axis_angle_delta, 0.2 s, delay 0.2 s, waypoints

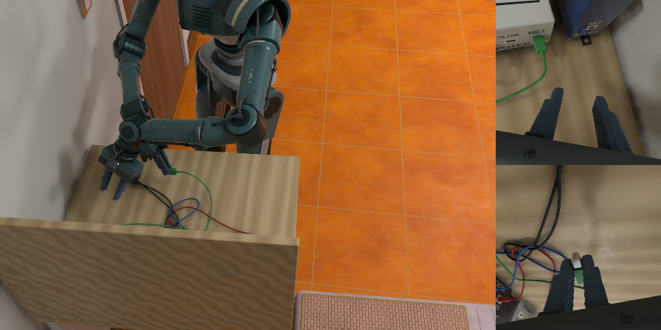R 384 186 898, -10 39 -91, -69 -69 -22, 12. L 566 201 958, 52 -2 -85, 29 -94 20, 36. Base. Camera 815 1169 2162, -38 -51 -77, -78 62 -2

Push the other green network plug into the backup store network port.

right position: 0.0 0.0 0.0; rotation: 0.12 -0.21 -0.97 0.6; gripper: 0.0
left position: -0.1 0.0 0.0
base: 0.0 -0.1 -1.2
